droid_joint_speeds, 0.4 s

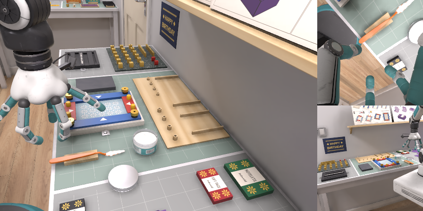R joints 40 -9 124 0 64 69, 342 -235 130, 0 0 -100, -32 -95 0, 59, tips 0 -38 147, 112 -37 129, 22 31 147, -22 30 146, -112 -36 130. Torso joints 505. Base. Camera 288 -686 462, 51 66 -55, 81 -58 6

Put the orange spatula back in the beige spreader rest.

[0.00, 0.01, 0.02, 0.00, -0.03, 0.00, 0.63, 0.000, 0.000, 0.000, 0.000, 0.000, 0.000, 0.000, 0.000, 0.000, 0.000, 0.000, 0.000, 0.000, 0.000, 0.000, 0.000, 0.000, 0.000, 0.000]
